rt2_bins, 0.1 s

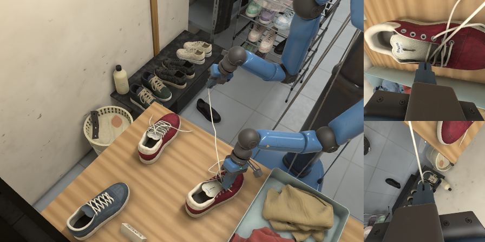R 368 -370 986, 25 -34 -91, 84 -38 38, 2. L 592 31 917, 43 16 -89, -90 10 -42, 2. Base. Camera 1045 342 2039, -35 -47 -81, -82 57 2

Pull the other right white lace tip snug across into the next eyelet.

0 128 128 128 128 128 128 255 128 128 128 128 128 128 255 128 128 128
